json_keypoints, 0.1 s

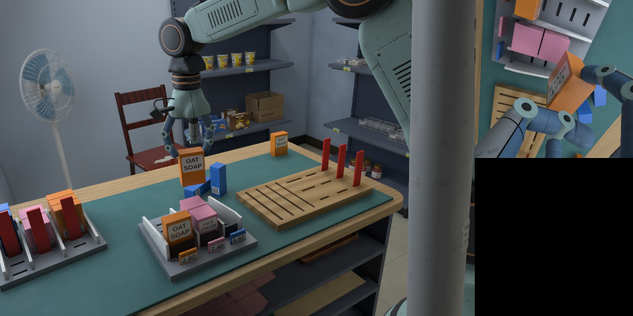R 466 209 1079, 1 0 -100, 97 -26 1, 57, tips 0 29 102, 35 19 147, -35 20 147. Base. Camera -195 536 1378, 76 -52 -40, -57 -82 -3
{"arm": {"points": [464.6, 209.2, 1199.1, 428.8, 219.1, 1078.7, 503.3, 199.3, 1079.6], "thumb": [0.0, 28.7, 101.8], "index": [35.5, 19.4, 147.2], "middle": [-35.4, 19.6, 147.4]}, "base": [0.0, 0.0, 0.000]}

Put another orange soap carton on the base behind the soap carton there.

{"arm": {"points": [444.6, 253.9, 1197.2, 414.0, 259.0, 1077.1, 475.9, 249.9, 1077.2], "thumb": [0.0, 28.7, 101.9], "index": [31.9, 18.7, 146.8], "middle": [-32.2, 18.7, 146.8]}, "base": [-0.1, 0.0, 0.000]}
